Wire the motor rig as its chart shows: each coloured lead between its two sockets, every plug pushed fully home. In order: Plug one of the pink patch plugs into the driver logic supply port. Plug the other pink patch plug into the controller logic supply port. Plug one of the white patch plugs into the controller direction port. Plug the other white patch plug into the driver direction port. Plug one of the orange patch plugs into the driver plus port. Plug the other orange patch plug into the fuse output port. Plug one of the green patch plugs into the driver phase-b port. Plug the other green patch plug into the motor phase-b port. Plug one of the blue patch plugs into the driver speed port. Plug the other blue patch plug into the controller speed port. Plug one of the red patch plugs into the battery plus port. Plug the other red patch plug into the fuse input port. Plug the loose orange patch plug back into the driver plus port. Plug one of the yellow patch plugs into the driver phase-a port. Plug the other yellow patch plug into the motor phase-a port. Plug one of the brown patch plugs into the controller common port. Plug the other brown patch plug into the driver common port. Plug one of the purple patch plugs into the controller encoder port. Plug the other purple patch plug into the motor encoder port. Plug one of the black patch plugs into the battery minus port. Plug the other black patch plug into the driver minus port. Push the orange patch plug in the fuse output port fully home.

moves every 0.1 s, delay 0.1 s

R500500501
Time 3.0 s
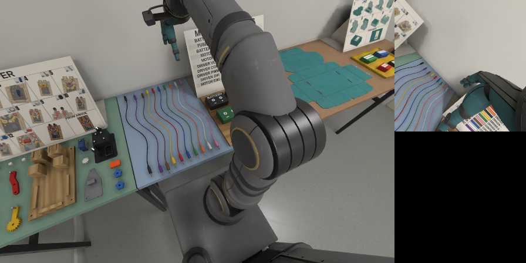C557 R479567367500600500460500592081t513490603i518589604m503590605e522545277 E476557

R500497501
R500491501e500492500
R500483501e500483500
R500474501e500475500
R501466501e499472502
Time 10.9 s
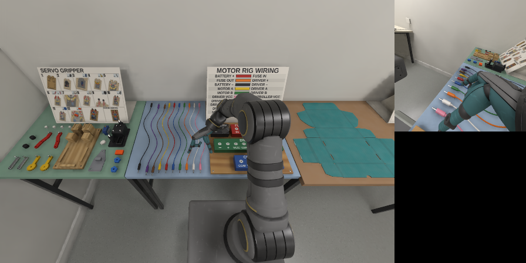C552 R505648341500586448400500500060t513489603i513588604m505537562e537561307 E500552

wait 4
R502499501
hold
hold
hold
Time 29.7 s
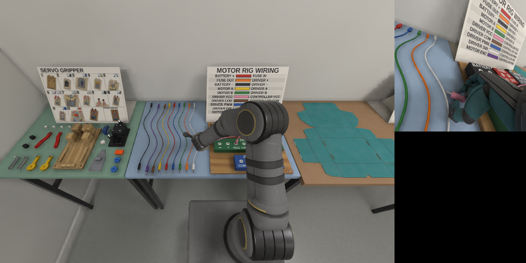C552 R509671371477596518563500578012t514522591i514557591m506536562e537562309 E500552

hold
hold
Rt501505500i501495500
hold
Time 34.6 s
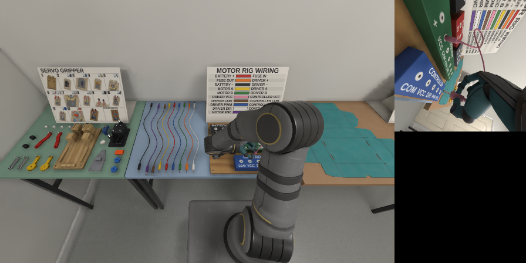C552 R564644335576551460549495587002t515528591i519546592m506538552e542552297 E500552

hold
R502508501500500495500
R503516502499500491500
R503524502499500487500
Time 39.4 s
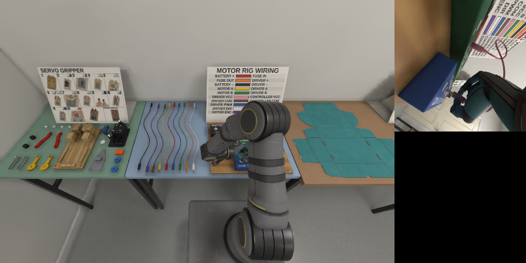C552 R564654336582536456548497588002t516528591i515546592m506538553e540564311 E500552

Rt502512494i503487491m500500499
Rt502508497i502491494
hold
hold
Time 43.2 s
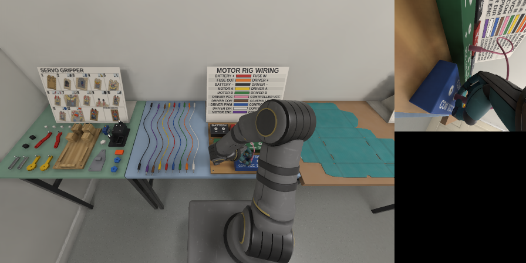C552 R564660336569563464545501589006t511526590i515550593m506538553e545557304 E500552

R496493503t502493501m500500505
R491486505t503498500m500500505
R486472510501500501500t503503500m500500505
R482459513502497504500
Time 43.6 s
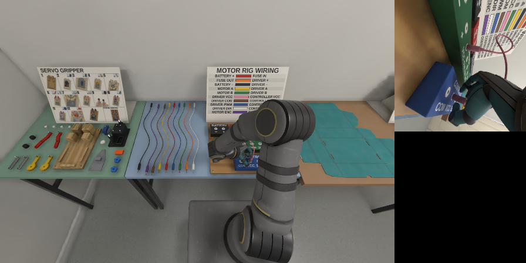C552 R562657337568563461549501587016t513519591i514557592m506538558e545556303 E500552

R478451519508490510500m499499504
R473450525513482517500t500501500
R465457530516473522500i500499500
R458464534515468524500
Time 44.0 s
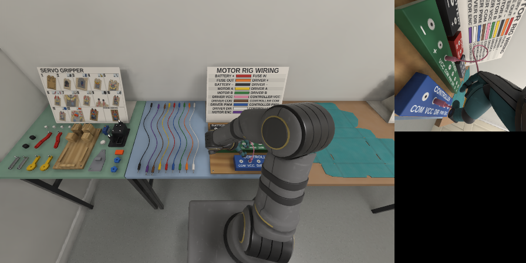C552 R555644343563573475539499592013t514522591i514557592m505537562e542546285 E500552

R452472535512464524500
R449478534509462523500
R449484529506461522500
R451489522503461520500
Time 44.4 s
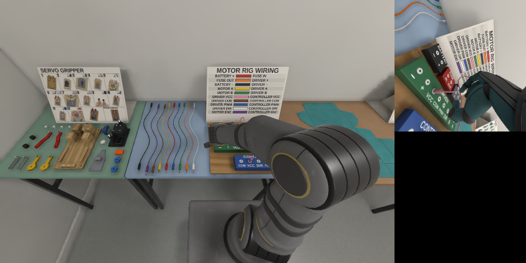C552 R540635355546588506503491600012t514522591i514557592m505537562e539542270 E500552

R462493512500467516500
R473497504498476512500
R483499499498483508500
R487501497497487506500
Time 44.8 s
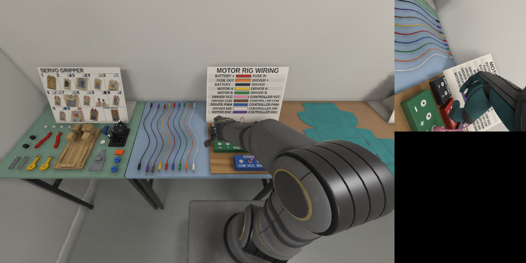C552 R528633360528594519474489596012t514522591i514557592m505537562e539542267 E500552

R489501497497488505500
R489500498498488505500
R489500498498488505500e505500502
R485503491494483507500e507500502
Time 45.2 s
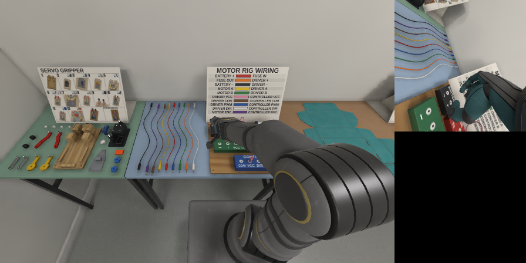C552 R523634359520596520461489592012t514522591i514557592m505537562e539542266 E500552

R477508481489474509500
R472514471484467511500
R470517466481463511500
R469520467478462511500
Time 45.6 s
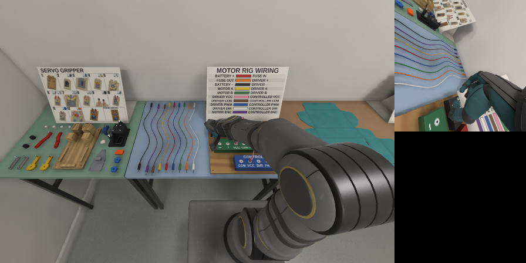C552 R515636353506599513438494578012t514522591i514557592m505537562e540542269 E500552

R469522470477462511500
R471526476475463510500
R472529481474463510500
R475535486473464509500
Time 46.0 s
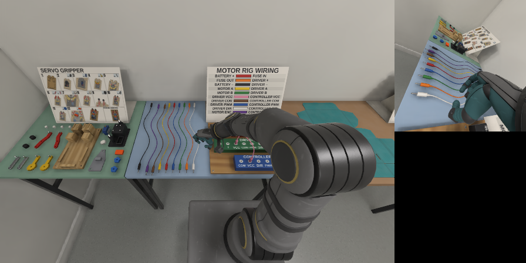C552 R505643343495599488412501548012t514522591i514557592m505537562e541546284 E500552

R478540490472464509500
R484547492474469507500
R491553492478474506500
R496549493484483503500
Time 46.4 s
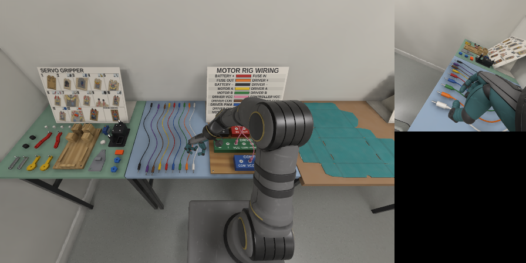C552 R499654339496592461401502515012t514522591i514557592m505537562e539556302 E500552

R499541494491490502500
R500526496
hold
R500505499
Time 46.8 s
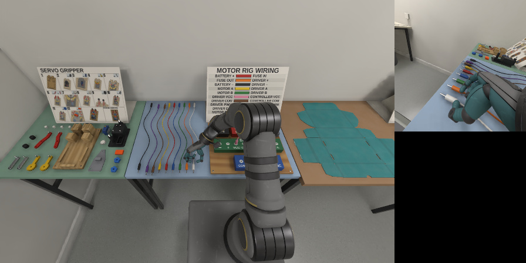C552 R498668336500586448400500500012t514522591i514557592m505537562e537569315 E500552

hold
hold
hold
R502502495
R503505490
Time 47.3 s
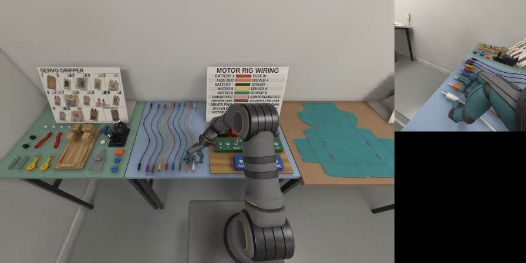C552 R498668336500586448400500500012t514522591i514557592m505537562e537569315 E500552

R504506490
R503506493
R504505498
R505504499
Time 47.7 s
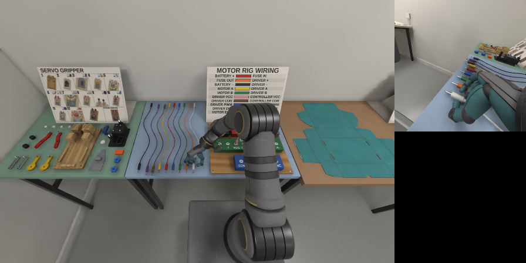C552 R499670333500586449400500500012t514522591i514557592m505537562e538569315 E500552

R506504500
R505505500
R503505500
R501505500
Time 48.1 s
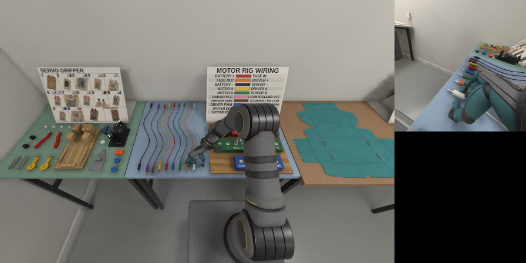C552 R500672333500586448400500500012t514522591i514557592m505537562e538570316 E500552

hold
hold
hold
Rm501500500
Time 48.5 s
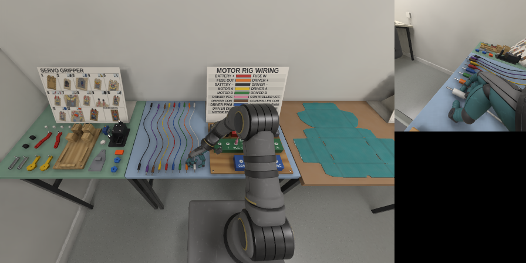C552 R500673333500586449400500500012t514522591i514557592m505537562e538571316 E500552

hold
Rt500505500i500495500
hold
hold
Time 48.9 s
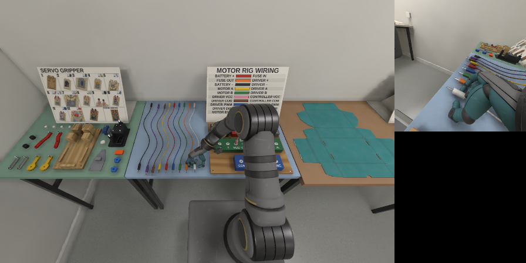C552 R500673333500586449400500500009t514523590i514555592m506536562e538571316 E500552

Ri500500499
Ri500501500
Rt500501500
Rt500502500m499500501
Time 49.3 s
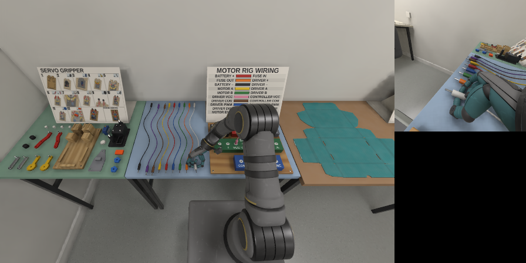C552 R500673333500586449400500500005t515527590i515553591m506536562e538571316 E500552

Rt500503500
Rt500503500
Rt500503500
hold
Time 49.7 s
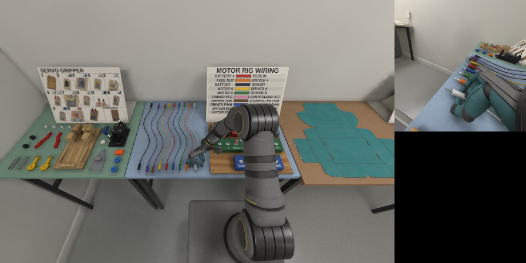C552 R500673333500586449400500500003t515529590i515553592m505536562e538571316 E500552

Rt500503500
Rt500499499i500498499
Rt500503498i501495498m500500498
Rt500506496i501491496m500500497
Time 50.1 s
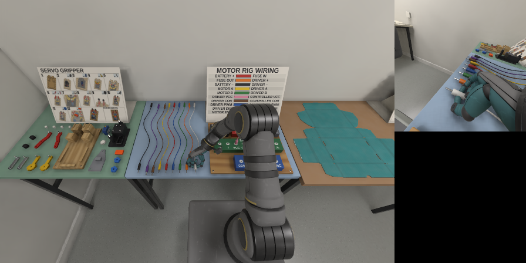C552 R500673333500586449400500500002t515530590i515553591m505536562e538571316 E500552

R501500500t500506497i501493497
R501497500i501495498m500500497
R501493500t500502499i500498499
R501486500m500500497
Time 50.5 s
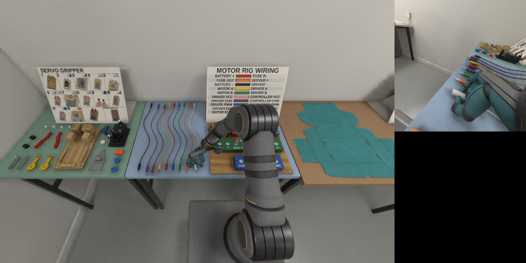C552 R500673333500586449400500500000t515531589i515551591m505536559e538571316 E500552

R501479500
R500479500m500500497
R500484500
R500492500
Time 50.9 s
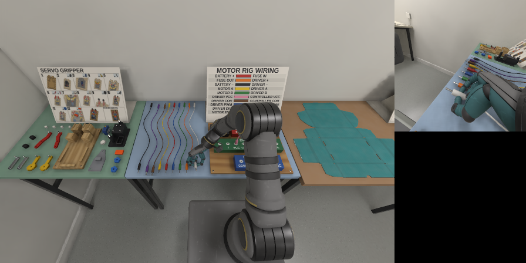C552 R500668333500586449400500500001t515531590i515551591m505536556e538567314 E500552

Rt501503499m500501499
hold
hold
R501486500t501505498i501495498
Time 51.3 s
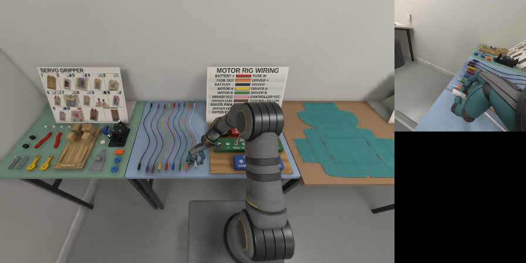C552 R500666333500586449400500500001t515531590i515551591m505537554e538566313 E500552

R501470500t501507497i501493497m500500499
R501448500
R500433500
R500422500t501509495i502491496
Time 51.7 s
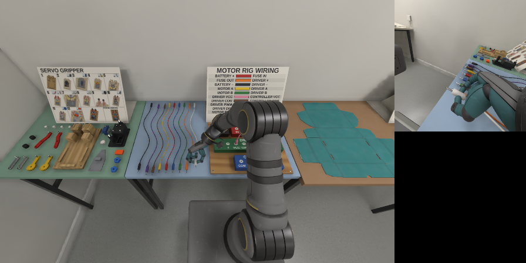C552 R500659333500586449400500500000t515531590i515551591m505537553e538562309 E500552

R500416500t501511494i502490495
R501413500t501513493i502488494
R501412499t502514492i502487492
R501411499503499501500t502515491i503485491
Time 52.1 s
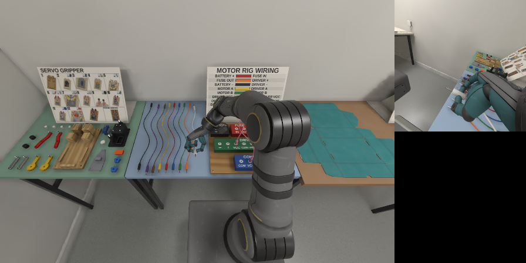C552 R500631333500586449400500500000t515532589i515550591m505537553e538550293 E500552

R501411499508499502500t502516491
R501410499516498505500i502484490
R504413499524497507500
R515428499531496509500
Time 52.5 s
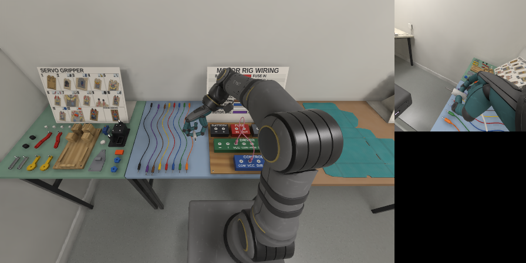C552 R500604333498591458400498499000t515532589i516550591m505537553e540544279 E500552

R529450499537495510500
R539489500540495511500
R544524500541494511500t503514492i502485492m500501499
R545549501541495511500t503515491i502485491
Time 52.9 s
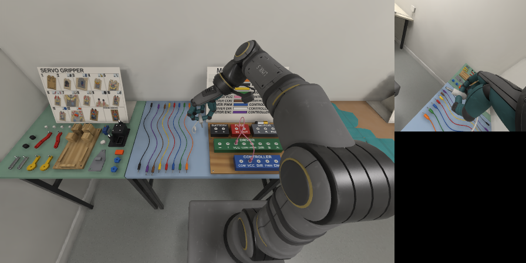C552 R506589334490599490401490492000t515532589i516550591m505537553e541542266 E500552

R545561501542495511500t503516490i502484490
R547564501542495511500i503484490
R550564501543495511500
R557559501542495510500
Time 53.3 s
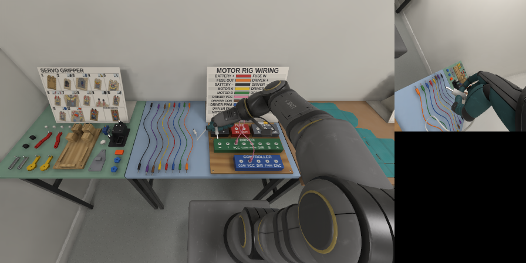C552 R521608336475589537404482479000t515532589i516550591m505538552e543542256 E500552

R564554501542495510500
R572543502540496509500
R579534502538496508500
R584527502531497506500
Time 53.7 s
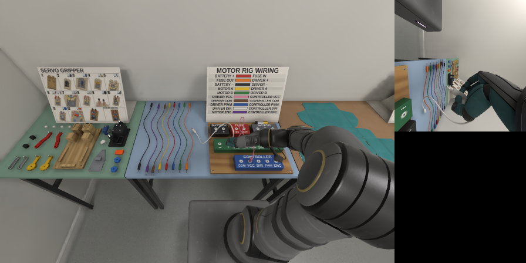C552 R540624338462562569408482466000t515532589i515550591m505538552e549544275 E500552

R583526502524498505500
R571533502
R554541501
R533542501503499500500
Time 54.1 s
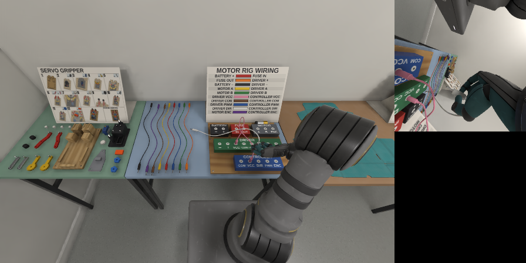C552 R565632338458541581409486460000t515532589i515550591m505538552e563555295 E500552

R516536501
R506524501
Rt503514492i503486491
Rt502510495i502489494
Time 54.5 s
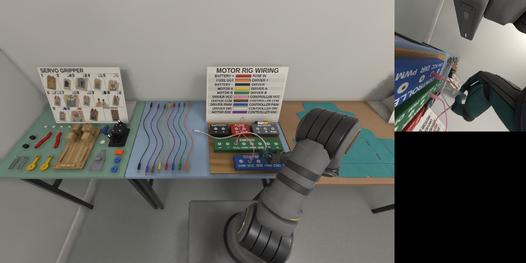C552 R570643338458539582410487459000t515532589i515550591m505538552e568563301 E500552

Rt501506498i501493497
hold
Rt501507497
hold
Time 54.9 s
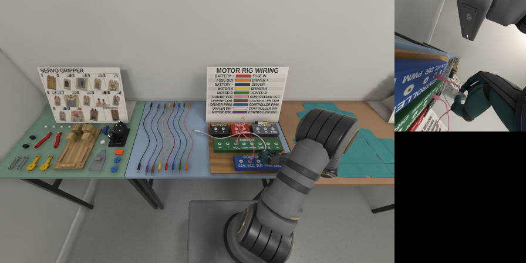C552 R571643339458539582410487459000t516531590i515550591m505538552e569563301 E500552

hold
hold
R499500500
hold
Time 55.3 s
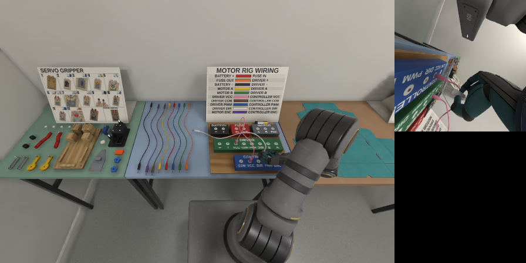C552 R571643339458539582410487459000t516531590i515550591m505538552e568563301 E500552

hold
hold
hold
hold
hold
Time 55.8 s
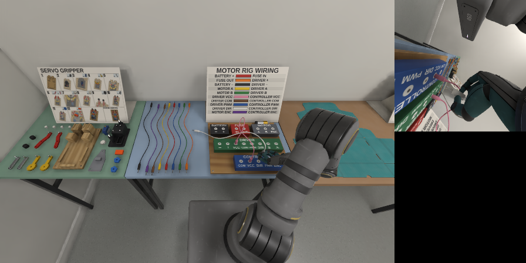C552 R570643339458539582410487459000t516531590i515550591m505538552e568563301 E500552

R501508501503500498500
R502516501506500496500
R503523501508500494500
R503525500509501494500
R502521500507501495500
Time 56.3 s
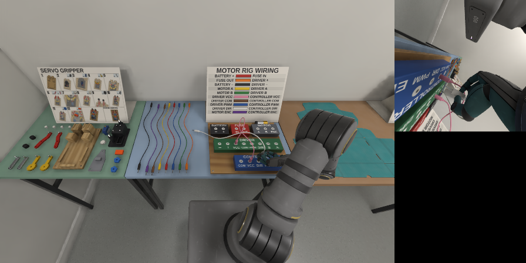C552 R571648339459536584409493459000t516531590i515550591m505538552e571566303 E500552

R500516500
R500510500
R500507500
R500506500
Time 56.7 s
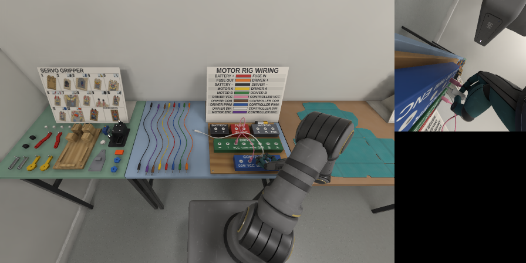C552 R571653339461533586409498459000t516531590i515550591m505538552e572569305 E500552

R500506500
hold
hold
hold
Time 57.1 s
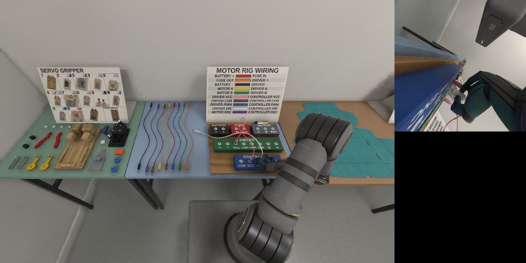C552 R571654339461533586409499459000t516531590i515550591m505538552e573569305 E500552

Ri502491495
Rt501510495i502490494
Rt501512494i503488493
R500501501499500500500t501514492i503486491
